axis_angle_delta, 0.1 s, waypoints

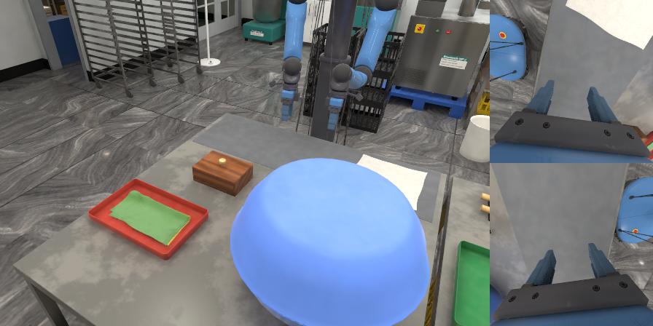R 572 -104 140, 14 0 -99, -99 0 -14, 63. L 574 105 140, 14 0 -99, 99 0 14, 64. Base. Camera 1929 207 846, -76 -29 -58, -36 93 1

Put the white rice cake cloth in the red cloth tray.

right position: 0.0 0.0 0.0; rotation: 0.28 -0.12 -0.95 0.6
left position: 0.0 0.0 0.0; rotation: 0.08 0.10 -0.99 0.9
base: 1.1 6.5 -1.0
